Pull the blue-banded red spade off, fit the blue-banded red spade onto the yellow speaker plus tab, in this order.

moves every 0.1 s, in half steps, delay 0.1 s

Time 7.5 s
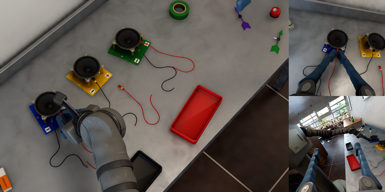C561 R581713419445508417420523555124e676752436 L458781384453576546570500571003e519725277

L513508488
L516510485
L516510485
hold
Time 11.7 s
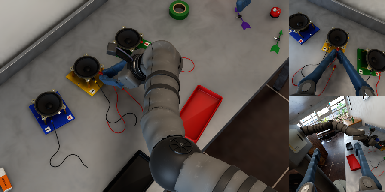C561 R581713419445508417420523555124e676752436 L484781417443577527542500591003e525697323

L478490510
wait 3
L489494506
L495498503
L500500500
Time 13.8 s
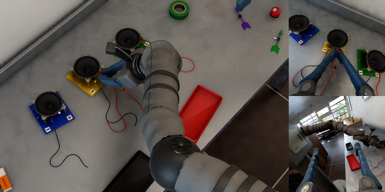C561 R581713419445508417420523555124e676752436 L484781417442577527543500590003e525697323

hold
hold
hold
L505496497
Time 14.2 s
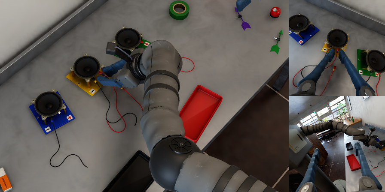C561 R581713419445508417420523555124e676752436 L484781417442577528543500590015e525697323

L514488494
L523472489
L533456484
L540440482
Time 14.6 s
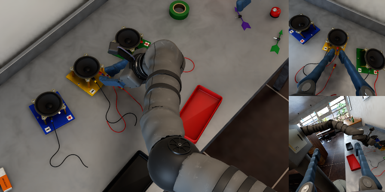C561 R581713419445508417420523555124e676752436 L487778416442577528543500590015e523694321

L546430479
L547424477
L546424479
L534438482
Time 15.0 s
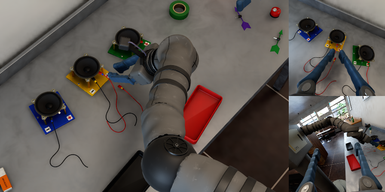C561 R581713419445508417420523555124e676752436 L493768413442576528543500590015e521688319

L522458487
L512478495
hold
hold
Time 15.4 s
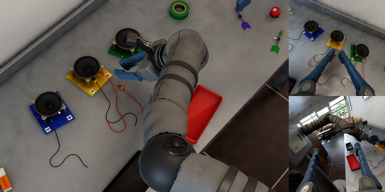C561 R581713419445508417420523555124e676752436 L497761411442577528543500590015e520681317

hold
hold
hold
hold
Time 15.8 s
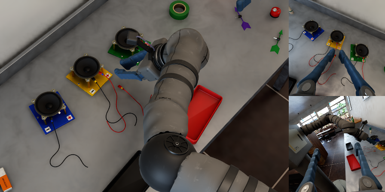C561 R581713419445508417420523555124e676752436 L497761411442577527543500590015e520681317

hold
hold
hold
hold
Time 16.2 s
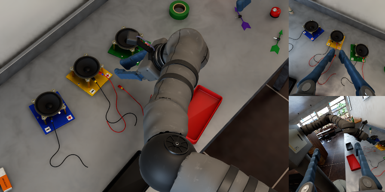C561 R581713419445508417420523555124e676752436 L497761411442577527543500590015e520681317

done
